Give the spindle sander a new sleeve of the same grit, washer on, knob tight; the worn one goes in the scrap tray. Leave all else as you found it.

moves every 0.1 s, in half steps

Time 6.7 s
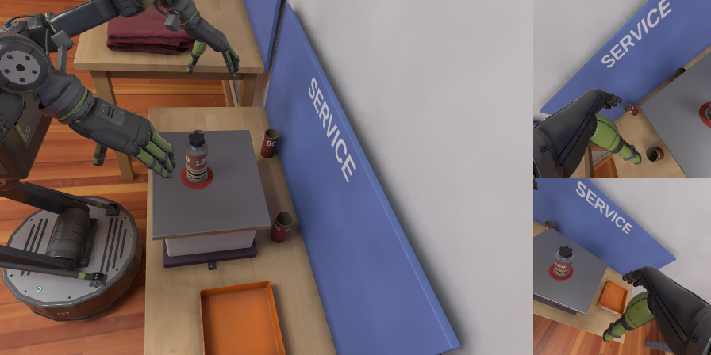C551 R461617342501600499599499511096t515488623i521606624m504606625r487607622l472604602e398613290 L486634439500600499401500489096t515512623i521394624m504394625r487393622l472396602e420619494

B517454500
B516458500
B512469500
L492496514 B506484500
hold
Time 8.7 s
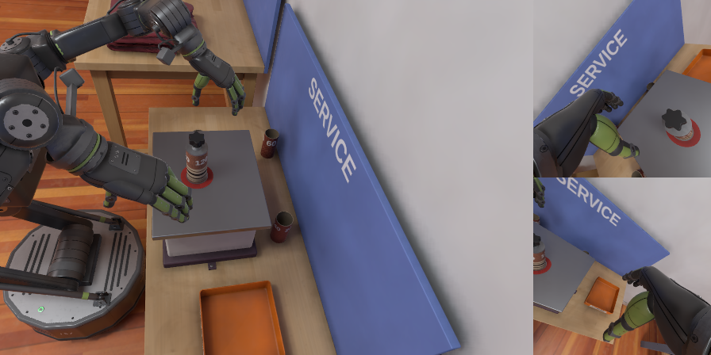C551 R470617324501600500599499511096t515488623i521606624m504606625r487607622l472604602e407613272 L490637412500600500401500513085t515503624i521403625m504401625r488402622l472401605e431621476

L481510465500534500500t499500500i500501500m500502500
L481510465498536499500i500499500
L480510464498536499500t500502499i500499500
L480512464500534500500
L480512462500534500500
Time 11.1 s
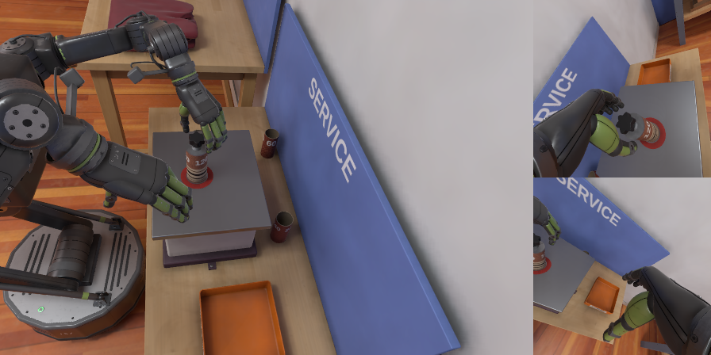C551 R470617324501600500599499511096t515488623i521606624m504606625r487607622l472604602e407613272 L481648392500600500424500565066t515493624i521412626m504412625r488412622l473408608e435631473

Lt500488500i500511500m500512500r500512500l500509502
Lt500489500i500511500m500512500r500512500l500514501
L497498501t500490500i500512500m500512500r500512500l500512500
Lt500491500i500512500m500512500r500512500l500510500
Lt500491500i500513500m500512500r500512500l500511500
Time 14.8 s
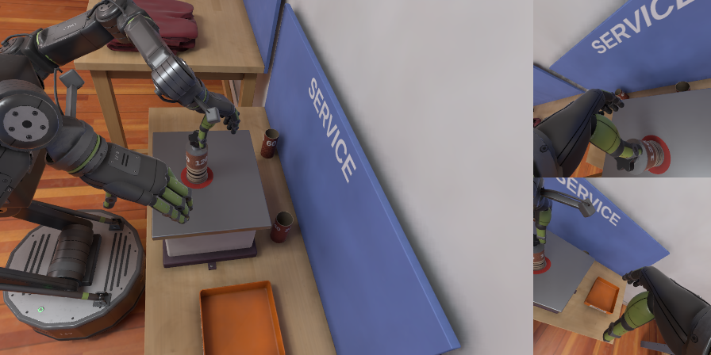C551 R470618324501600500599499511096t515488623i521606624m504606625r487607622l472604602e407613273 L494648397499600500424500434077t522500624i521408626m504409625r487408622l473409609e430607444

L503498537500516500500t494490501
L484498535500518500500t491495500
L470498521500518500500t491499500
L464498505500518500500t492503499
L464498488500518500500t495505499
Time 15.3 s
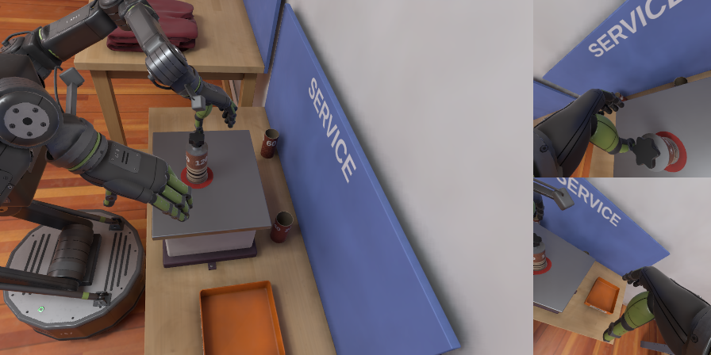C551 R470617325501600500599499511096t515488623i521606624m504606625r487607622l472604602e407613273 L489648403500600500415500447066t512490625i521408626m504409625r487408622l473409609e429605456

L469498475500516500500t498508499
L481498465500516500500t501509500
L494498459500516500500t503509500
L511496461498514499500t506506500
L526496465498514499500t508503500
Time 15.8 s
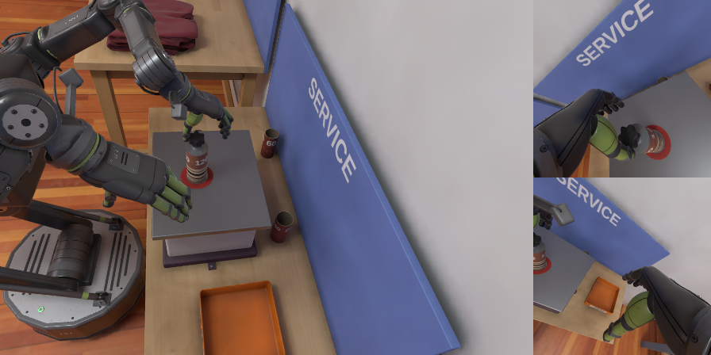C551 R469617324501600500599499511096t515488623i521606624m504606625r487607622l472604602e407613272 L487648393499600500408499461080t508504623i521408626m504409625r487408622l473409608e429605454

L536496480500516500500t510498501
L542498497501516498500t508495501
L539498515499514497500t503493501
L530498529498514499500t499492501
L514498536500514500500t495491501
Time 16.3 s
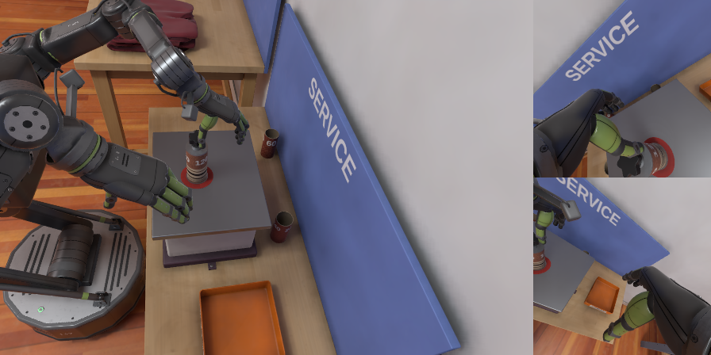C551 R470618324501600500599499511096t515488623i521606624m504606625r487607622l472604602e407613273 L496648393500600500403499475075t526499624i521408626m504409625r487408622l473409608e431608453

L497498540500516500500t493493501
L478500534500518500500t491499500
L466500521500518500500t488505499
L459500501500518500500t489510499
L460498482500516500500t493512499
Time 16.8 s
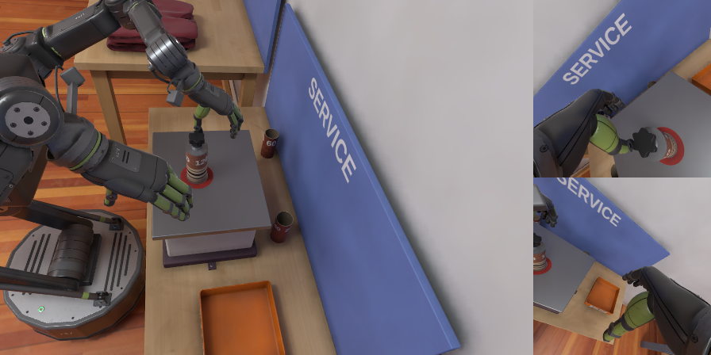C551 R470617325501600500599499511096t515488623i521606624m504606625r487607622l472604602e407613273 L491648399500600500401500488067t512491624i521408626m504409625r487408622l473408608e429609464

L469498469500516500500t498511499
L483498461500516500500t501509499
L501498460500516500500t504505500
L513498462500516500500t506502500
L526498472498514499500t508498501
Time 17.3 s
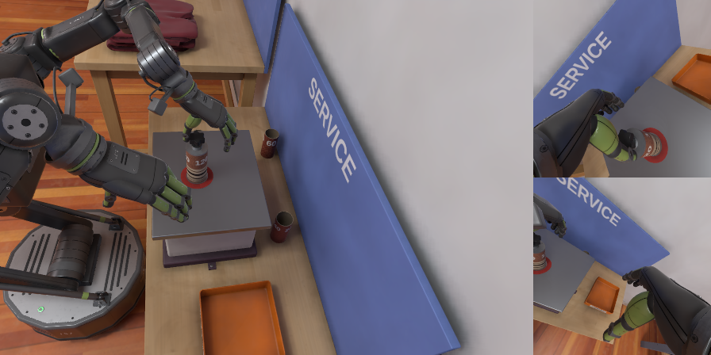C551 R469617324501600500599499511096t515488623i521606624m504606625r487607622l472604602e407613272 L488648388499600500400499504083t509506623i521408626m504409625r487408622l472408608e430609459

L536498486498514499500t507494501
L539498504501514498500t503492501
L535498520501514498500t499491501
L523498535500516500500t495492501
L507498543500516500500t492494500
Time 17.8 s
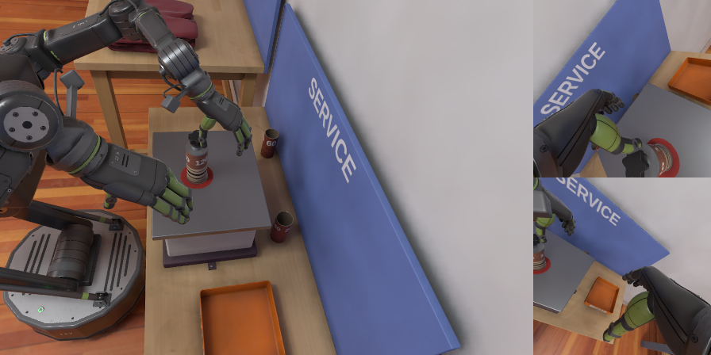C551 R470618324501600500599499511096t515488623i521606624m504606625r487607622l472604602e407613273 L496647387499600500402499518071t525495625i521408626m504409625r487408622l472408608e432613458

L488500541500516500500t489500500
L471502531500518500500t488506499
L460502514500518500500t492511499
L456498498500516500500t496512499
L460498480500516500500t500510499
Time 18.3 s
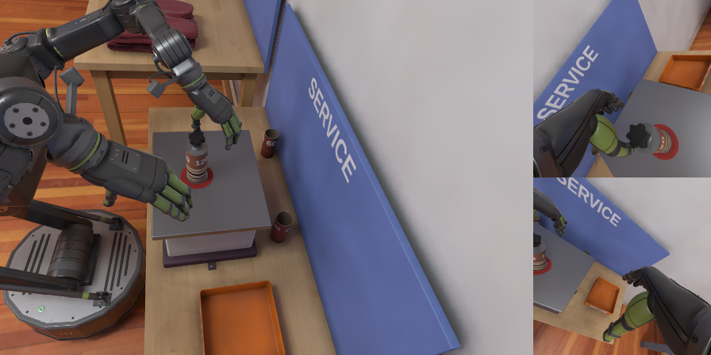C551 R470617325501600500599499511096t515488623i521606624m504606625r487607622l472604602e407613272 L489647393500600500406500535073t508497624i521408626m504409625r487408622l472408608e431614468

L472498468500516500500t503508500
L486498460500516500500t506505500
L499496459500514500500t508501501
L516496465498514499500t508497501
L529498475498514499500t506494501
